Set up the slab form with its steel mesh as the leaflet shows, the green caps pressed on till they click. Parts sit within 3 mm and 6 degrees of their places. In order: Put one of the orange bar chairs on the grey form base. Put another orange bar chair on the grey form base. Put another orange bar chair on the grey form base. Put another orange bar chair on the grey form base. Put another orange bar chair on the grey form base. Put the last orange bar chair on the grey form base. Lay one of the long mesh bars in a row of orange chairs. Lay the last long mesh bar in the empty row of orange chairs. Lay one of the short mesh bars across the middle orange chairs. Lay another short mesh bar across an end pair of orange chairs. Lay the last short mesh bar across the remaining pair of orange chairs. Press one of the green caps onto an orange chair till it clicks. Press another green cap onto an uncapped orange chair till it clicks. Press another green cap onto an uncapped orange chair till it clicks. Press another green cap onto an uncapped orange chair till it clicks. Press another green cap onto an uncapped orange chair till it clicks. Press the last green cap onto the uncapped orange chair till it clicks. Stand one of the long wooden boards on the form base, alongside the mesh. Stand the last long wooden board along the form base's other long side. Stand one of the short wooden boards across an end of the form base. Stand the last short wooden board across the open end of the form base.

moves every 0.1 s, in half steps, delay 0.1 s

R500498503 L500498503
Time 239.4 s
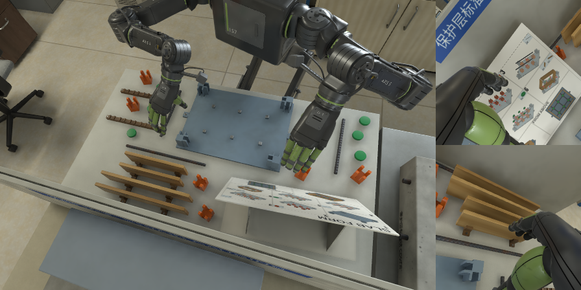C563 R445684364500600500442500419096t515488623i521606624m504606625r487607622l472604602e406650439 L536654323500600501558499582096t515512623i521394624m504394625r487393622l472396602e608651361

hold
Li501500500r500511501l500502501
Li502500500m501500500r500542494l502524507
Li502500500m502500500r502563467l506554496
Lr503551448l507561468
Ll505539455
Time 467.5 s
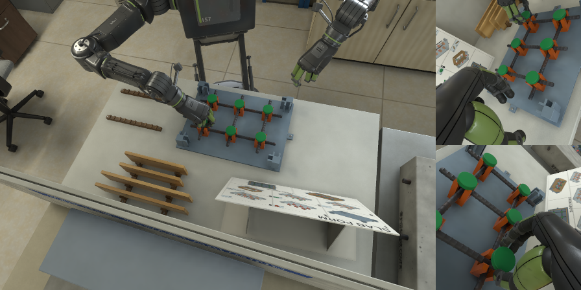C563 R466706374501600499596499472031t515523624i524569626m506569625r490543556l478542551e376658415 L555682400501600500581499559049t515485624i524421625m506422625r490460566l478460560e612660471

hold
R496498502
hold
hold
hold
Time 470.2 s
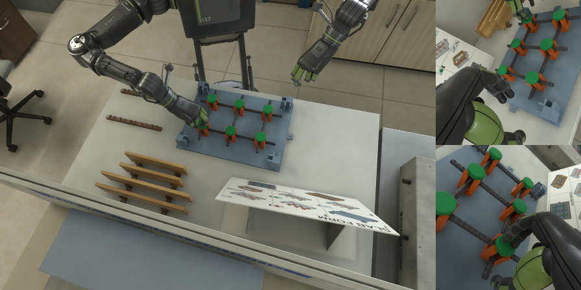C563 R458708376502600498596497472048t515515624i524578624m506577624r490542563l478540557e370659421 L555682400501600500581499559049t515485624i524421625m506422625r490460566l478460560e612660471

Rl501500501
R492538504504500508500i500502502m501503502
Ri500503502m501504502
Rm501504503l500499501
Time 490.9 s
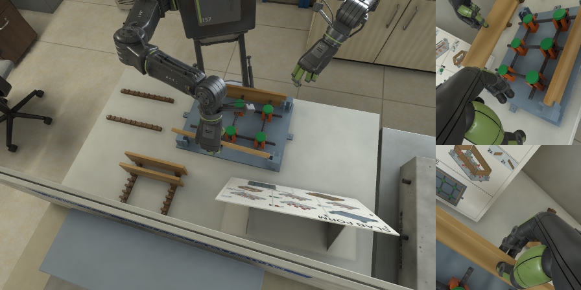C563 R484691345508594534474535410007t515534624i523557625m506556625r490543556l478542551e424636398 L555682400500600500581499559049t515485624i524421625m506422625r490460566l478460560e612660471

R504512505
hold
hold
hold
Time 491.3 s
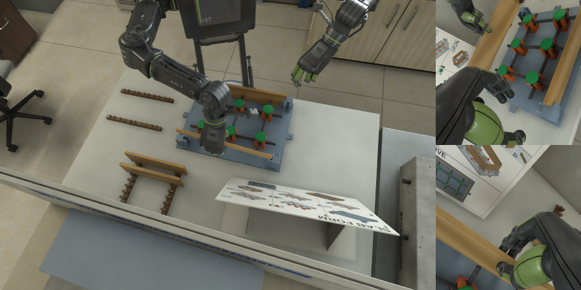C563 R485694346508593537474538411007t515534624i523557625m506556625r490543556l478542551e426638398 L555682400501600500581499559049t515485624i524421625m506422625r490460566l478460560e612660471

R497502500501496496500
R498510499502492494500
R498512499
R499510502
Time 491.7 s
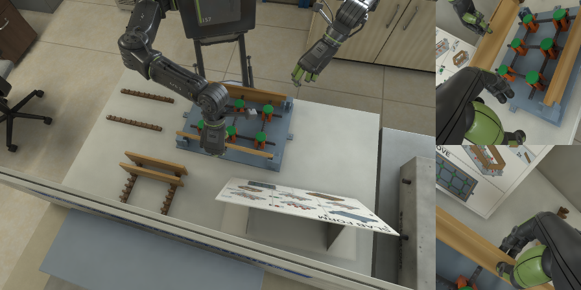C563 R486696345509592538478539411007t515534624i523557625m506556625r490543556l478542551e425640397 L555682400500600500581499559049t515485624i524421625m506422625r490460566l478460560e612660471

R499508502t500513496
R497506500500502500500
R501502498
R503502500500500497500
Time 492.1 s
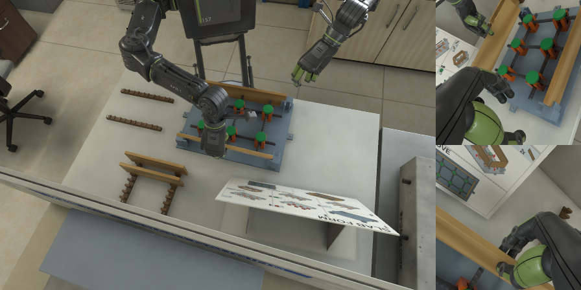C563 R486698345510592538477539411007t515534624i523557625m506556625r490543556l478542551e426641397 L555682400500600500581499559049t515485624i524421625m506422625r490460566l478460560e612660471

R502502501
R499502502500500497500
R498500503497500498500
R498500503494498498500
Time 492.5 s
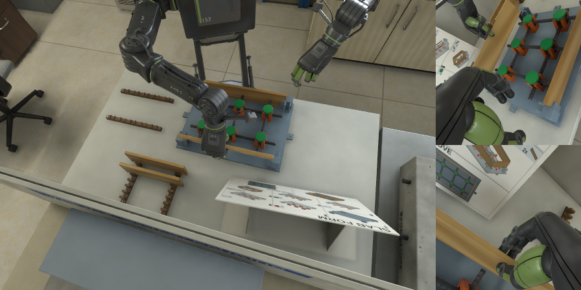C563 R486699345511592538478539411008t515533624i523556625m506556625r490543556l478542551e426642397 L555682400501600500581499559049t515485624i524421625m506422625r490460566l478460560e612660471

R497498510482500501500
R501498518470500508500
R502498524466500510500e484474505
R503500527467500508500e491472506
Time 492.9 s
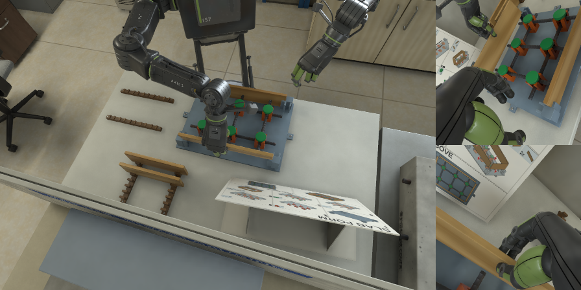C563 R487700347507597523478524406007t515533624i523556625m506555625r490543556l478542551e422640397 L555682400500600501581499559049t515485624i524421625m506422625r490460566l478460560e612660471

R502500524470500508500e495484504
R502502521474500506500e502490501
R499502514485500504500
Rt500514495i500495498m500494497
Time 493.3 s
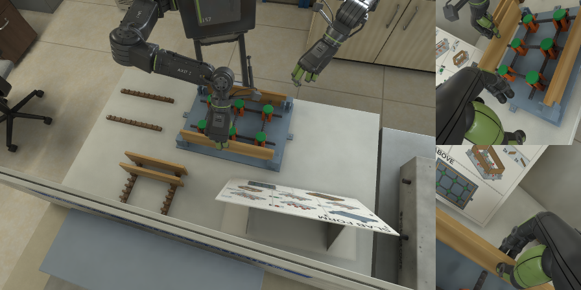C563 R488701351503600502477503403007t515533624i523556625m506555625r490543556l478542551e420636398 L555682400500600500581499559049t515485624i524421625m506422625r490460566l478460560e612660471

hold
hold
R499510502
R499522502
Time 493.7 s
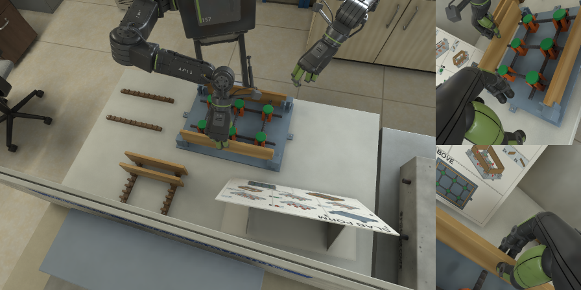C563 R487701351502600502477502403007t515534624i524557625m506556625r490543556l478542551e420636398 L555682400500600501581499559049t515485624i524421625m506422625r490460566l478460560e612660471

R499530502
R499530502
R500524503
R500518503
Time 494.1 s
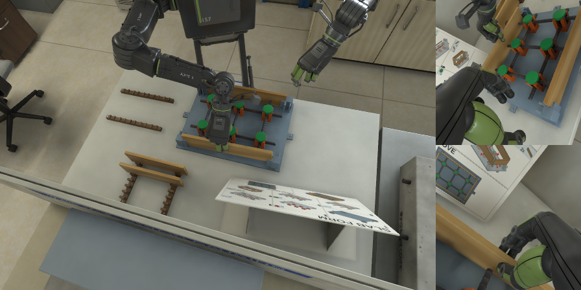C563 R487707351502600502477502403007t514534624i524557625m506556625r490543556l478542551e421639398 L555682400501600500581499559049t515485624i524421625m506422625r490460566l478460560e612660471

hold
hold
hold
R497498500
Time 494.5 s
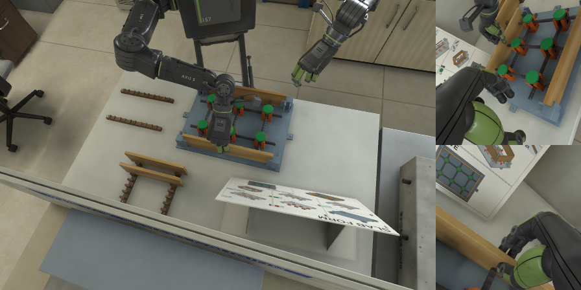C563 R488710351502600502477502403007t514534624i524557625m506556625r490543556l478542551e421641397 L555682400500600501581499559049t515485624i524421625m506422625r490460566l478460560e612660471

Rt501510497i499496499m500495498
Rt500503499i500499499m500498499
Rt500499500i500501500m500501500
R499496502t500497500i500503500m500503500
Rt500495500i500505500m500505500
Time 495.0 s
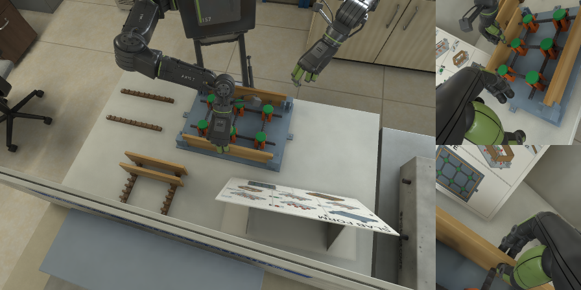C563 R487710351502600502477502403010t515532624i524558625m506557625r490543556l478542551e421641397 L555682400500600500581499559049t515485624i524421625m506422625r490460566l478460560e612660471

Rt500494500i500507500m500509500r500498504l500499504
Rt500496500m500507500l500499503
R496496502t500499500r500498507l501498506
R494480501r500500504l500499503
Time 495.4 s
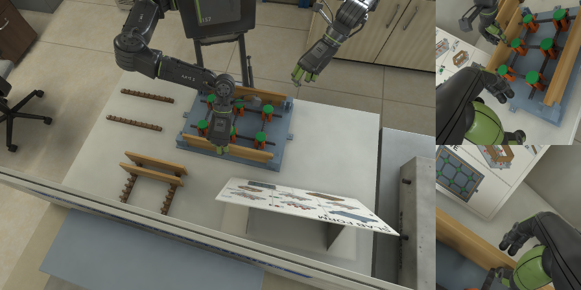C563 R488709351502600502477502403023t514527624i524565625m506565625r490541559l478541554e421641397 L555682400500600500581499559049t515485624i524421625m506422625r490460566l478460560e612660471

R488464499i500501500r500500504l500500503
R464454491499502502500r500500502l500500502e474470508
R435456480r500500502e452472512
R412462471498502499500r500500502e432482515
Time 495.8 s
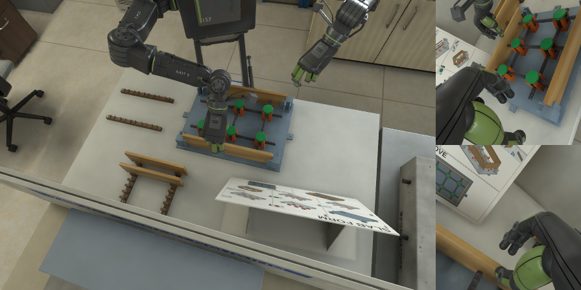C563 R483702349501600501476501403024t514527624i524566625m506566625r490541564l478540558e418637398 L555682400500600501581499559049t515485624i524421625m506422625r490460566l478460560e612660471

R400472467l501500501e424488519
R395482468500502500500r500499501
R396486466
R396492466499502502500
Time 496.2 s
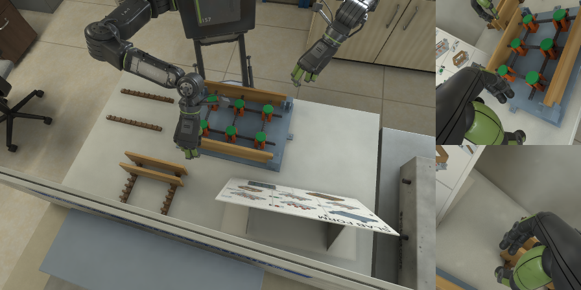C563 R461697342502600501475501403024t514527624i524566625m506566625r490540566l479540559e402634402 L555682400501600500581499559049t515485624i524421625m506422625r490460566l478460560e612661471

R396494466
R394500465e443506528
R394502465497502500500e452506525
R399506466e459510522
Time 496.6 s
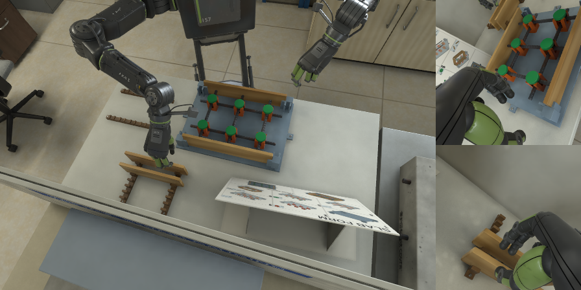C563 R439697334501600500474500403024t514527624i524566625m506566625r490540566l479540559e389636408 L555682400500600500581499559049t515485624i524421625m506422625r490460566l478460560e612660471

R408512470
R429520478500502500500
R455524487
R479516495
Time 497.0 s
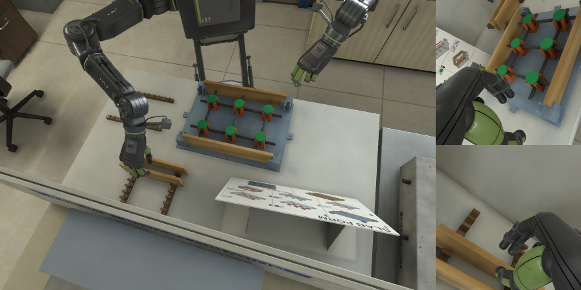C563 R422700328501600500473500404024t514527624i524566625m506566625r490540566l479540559e381639412 L555682400501600500581499559049t515485624i524421625m506422625r490460566l478460560e612661471

hold
hold
hold
hold
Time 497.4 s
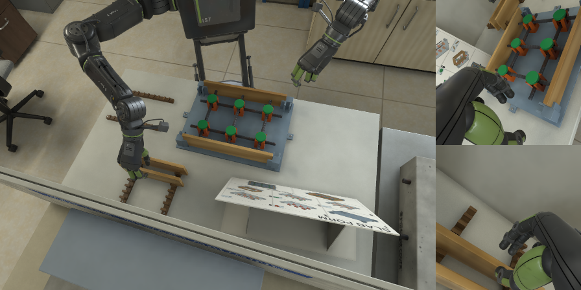C563 R420702328501600500473500404024t514527624i524566625m506566625r490540566l479540559e380640413 L555682400501600500581499559049t515485624i524421625m506422625r490460566l478460560e612661471

hold
R502510501499500502500
R502522501
R500532503t501504499i499498500m500499500
R499530502t501504500i500496500m500496500
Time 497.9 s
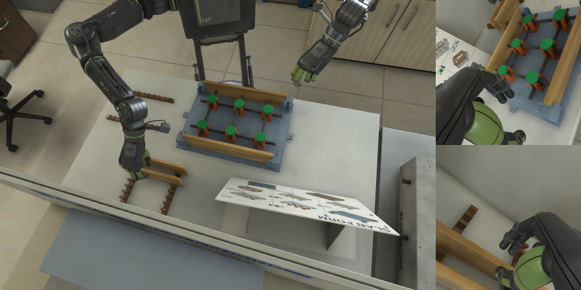C563 R420704328500600499473499404024t514527624i524566625m506566625r490540566l479540559e380641412 L555682400501600500581499559049t515485624i524421625m506422625r490460566l478460560e612661471

R499522502i500496500
R499512502t500502501i500496500m500496501
R499506502t500503500i500496500m500496500
Rt500504500i500495500m500496500
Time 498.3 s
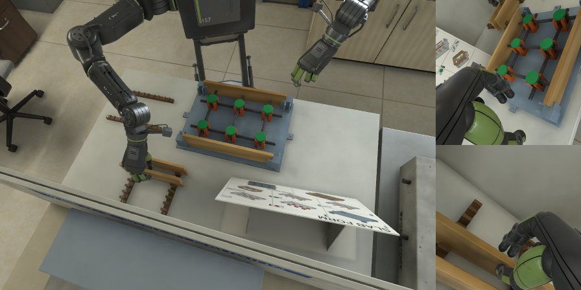C563 R420710328500600499473499404016t515531624i524562625m506562625r490540566l479540559e381644412 L555682400501600500581499559049t515485624i524421625m506422625r490460566l478460560e612661471

Rt500505500i500495500m500495500
Rt500502500i500495500m500496500
Rt500501500i500499500m500499500
R500498503t500507498i499498499m500498499r500500499
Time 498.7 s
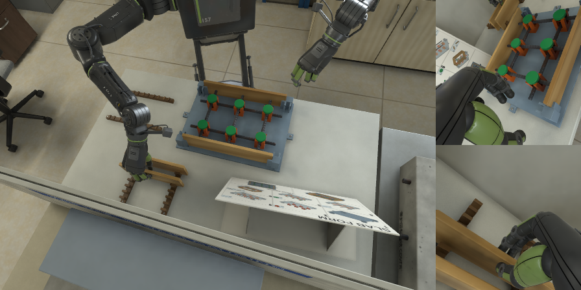C563 R420710328500600499473499404009t515533625i524557626m506558626r490540566l479540559e381644412 L555682400501600500581499559049t515485624i524421625m506422625r490460566l478460560e612661471

Rt501513496i498496498m500497498r500500497l500500498
Rt501516495i498493498m500495497
R499494502i499493497m500494497r500500497l501500497
R499478502i499492497m499493497r500500497
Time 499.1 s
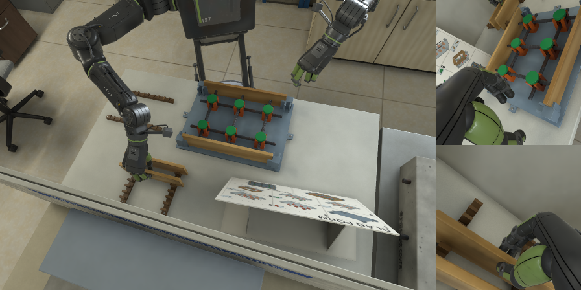C563 R420710328500600499473499404008t515535624i523558626m506558625r490540564l479540558e381644412 L555682400501600501581499559049t515485624i524421625m506422625r490460566l478460560e612661471

R502458501r500500497l501500498e500480503
R507436500499496502500t502514495r500500497l500500498e502470504
R517424500497488500500e502468504
R546422498494478501500r500501497l500500498
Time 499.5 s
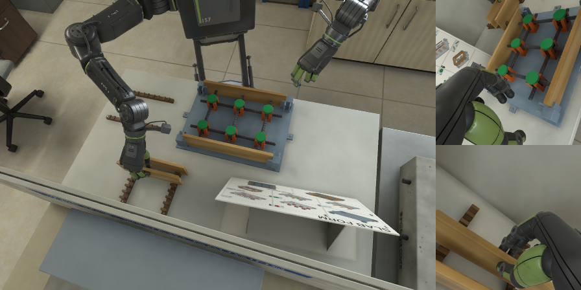C563 R421703328499600499474499404007t515535624i524557625m506557625r490540560l479540555e381640412 L555682400501600500581499559049t515485624i524421625m506422625r490460566l478460560e612661471

R571430497493470503500
R590442501493464503500l500501498
R599448507492464501500e529480487
R601456517490464500500r499501499e528480488
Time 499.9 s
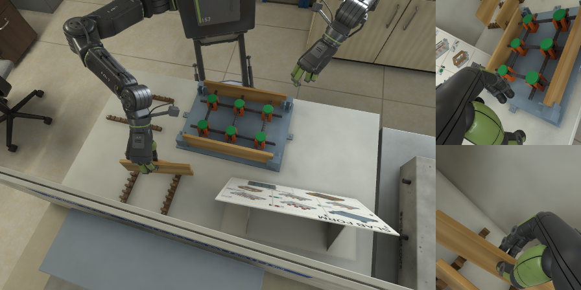C563 R434688327499600494494494400007t515535624i524557625m506557625r491541558l479540553e384635411 L555682400501600500581499559049t515485624i524421625m506422625r490460566l478460560e612660471

R599462527490464500500e528484488
R596468538491464499500l500501499e520488492
R594472548492464497500r500501499e516490495
R587482561492464497500e510492497
